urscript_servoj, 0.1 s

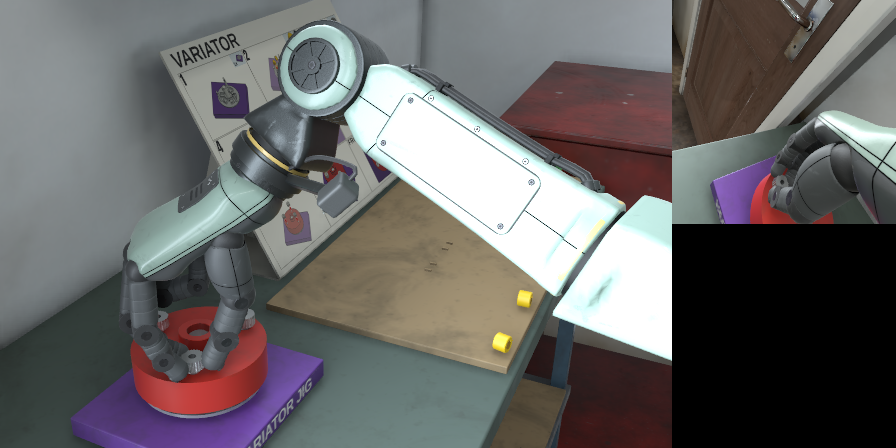R joints 8 11 101 25 -84 -41, 610 24 892, 1 0 -100, 80 60 0, 10, tips 21 42 148, 31 70 149, 8 71 149, -14 49 73. Torso joints 706. Camera 237 451 1278, 44 -79 -43, -88 -48 0
servoj([0.1439, 0.1939, 1.7608, 0.4410, -1.4702, -0.7221])
rq_move(234)
set_thumb([0.021, 0.042, 0.148])
set_index([0.031, 0.070, 0.149])
set_middle([0.008, 0.071, 0.149])
set_ring([-0.014, 0.049, 0.073])
set_torso([0.706])

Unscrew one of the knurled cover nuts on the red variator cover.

servoj([0.1817, 0.2884, 1.6293, 0.5784, -1.6152, -1.0387])
rq_move(255)
set_thumb([0.022, 0.059, 0.142])
set_index([0.030, 0.063, 0.146])
set_middle([0.008, 0.063, 0.146])
set_ring([-0.014, 0.050, 0.070])
